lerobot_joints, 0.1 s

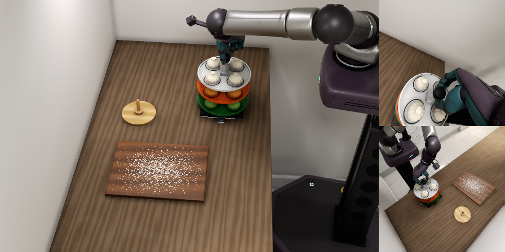R joints -70 58 -73 100 20 68 95, 468 51 213, 0 0 -100, -18 -98 0, 26, tips 13 25 124, 24 66 126, 7 65 126, -9 40 61, -21 39 55. Torso joints 816. Base. Camera 235 1464 1309, 17 -69 -71, -97 -24 0
{"j1.pos": -69.6, "j2.pos": 57.6, "j3.pos": -73.0, "j4.pos": 100.4, "j5.pos": 19.6, "j6.pos": 68.1, "j7.pos": 94.5, "grip.pos": 27, "thumb_x.pos": 12.8, "thumb_y.pos": 24.5, "thumb_z.pos": 124.4, "index_x.pos": 23.9, "index_y.pos": 66.2, "index_z.pos": 125.7, "middle_x.pos": 6.5, "middle_y.pos": 65.5, "middle_z.pos": 125.5, "ring_x.pos": -9.5, "ring_y.pos": 40.0, "ring_z.pos": 60.8, "little_x.pos": -20.9, "little_y.pos": 39.4, "little_z.pos": 55.4, "t1.pos": 816.4, "forward.pos": 0.0, "left.pos": 0.0, "turn_left.pos": 0.0}

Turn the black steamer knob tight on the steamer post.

{"j1.pos": -65.4, "j2.pos": 60.3, "j3.pos": -73.0, "j4.pos": 95.2, "j5.pos": 22.6, "j6.pos": 77.9, "j7.pos": 103.0, "grip.pos": 12, "thumb_x.pos": 18.1, "thumb_y.pos": 44.5, "thumb_z.pos": 118.8, "index_x.pos": 22.2, "index_y.pos": 56.1, "index_z.pos": 123.0, "middle_x.pos": 6.2, "middle_y.pos": 56.8, "middle_z.pos": 122.5, "ring_x.pos": -9.5, "ring_y.pos": 40.5, "ring_z.pos": 58.3, "little_x.pos": -20.9, "little_y.pos": 39.9, "little_z.pos": 53.7, "t1.pos": 816.4, "forward.pos": 0.1, "left.pos": -0.1, "turn_left.pos": 0.0}
